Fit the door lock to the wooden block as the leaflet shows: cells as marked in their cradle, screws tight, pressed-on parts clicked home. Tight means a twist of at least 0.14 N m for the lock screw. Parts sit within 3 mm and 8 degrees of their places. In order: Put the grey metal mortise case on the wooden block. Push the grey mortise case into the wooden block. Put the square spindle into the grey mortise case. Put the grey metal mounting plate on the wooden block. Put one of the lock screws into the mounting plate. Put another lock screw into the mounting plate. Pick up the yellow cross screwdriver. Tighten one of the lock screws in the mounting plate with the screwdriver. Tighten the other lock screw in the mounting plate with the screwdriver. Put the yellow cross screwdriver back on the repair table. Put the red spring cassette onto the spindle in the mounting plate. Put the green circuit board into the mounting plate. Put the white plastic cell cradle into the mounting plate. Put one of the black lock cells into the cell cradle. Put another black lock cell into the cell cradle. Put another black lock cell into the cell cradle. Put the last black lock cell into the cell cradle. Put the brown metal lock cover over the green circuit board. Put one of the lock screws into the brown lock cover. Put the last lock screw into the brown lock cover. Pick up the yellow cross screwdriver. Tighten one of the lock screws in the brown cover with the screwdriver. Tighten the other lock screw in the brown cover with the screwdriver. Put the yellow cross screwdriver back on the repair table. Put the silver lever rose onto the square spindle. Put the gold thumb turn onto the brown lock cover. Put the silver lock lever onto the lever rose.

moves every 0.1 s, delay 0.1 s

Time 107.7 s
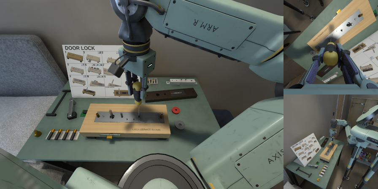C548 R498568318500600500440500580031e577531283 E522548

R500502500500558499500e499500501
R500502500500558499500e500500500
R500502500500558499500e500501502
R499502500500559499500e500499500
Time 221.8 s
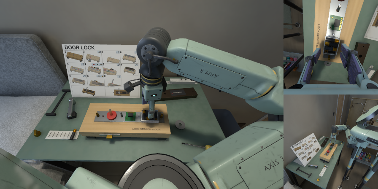C548 R503589316500600501471500596058e585548283 E522548

R447497493499451500500e466495556
R446501494499451501500e461504559
R448503494500452501500
R446505493500450501506
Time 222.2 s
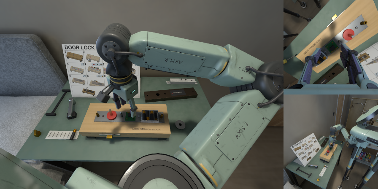C548 R481588314500600500414500552058e568547307 E522548

R446507493500451501500
R447508494500451501500
R448507494500452501500e445502531
R447508493500452501500e446495523
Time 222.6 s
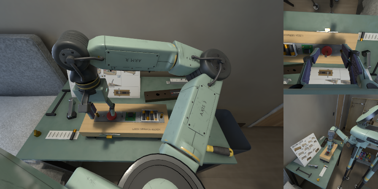C548 R457591311500600499402500480064e544550326 E522548

R448508493500452501500e444502521
R447508494500451501500
R447509494500451501500e442511515
R449511494501453501500e449501507
